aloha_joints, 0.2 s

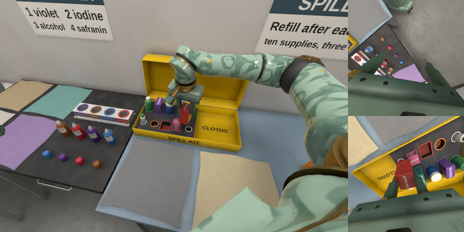R joints 80 56 -79 107 -145 115 -113, 469 -310 158, 9 -14 -99, 82 57 -1, 39. L joints 108 43 -87 95 145 -126 98, 485 225 319, 0 0 -100, 0 100 0, 110. Torso joints 380. Base. Head -31 46. Camera 121 -42 568, 59 -36 -72, -52 -85 0
[1.887, 0.754, -1.517, 1.662, 2.534, -2.199, 1.707, 1.00, 1.398, 0.980, -1.384, 1.872, -2.538, 2.001, -1.968, 0.35, 0.380, 0.000, 0.000, 0.000, -0.549, 0.800]

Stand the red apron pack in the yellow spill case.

[1.887, 0.754, -1.517, 1.661, 2.534, -2.199, 1.706, 1.00, 1.431, 0.849, -1.415, 1.752, -2.536, 1.967, -2.075, 0.30, 0.380, 0.000, 0.000, 0.000, -0.548, 0.801]
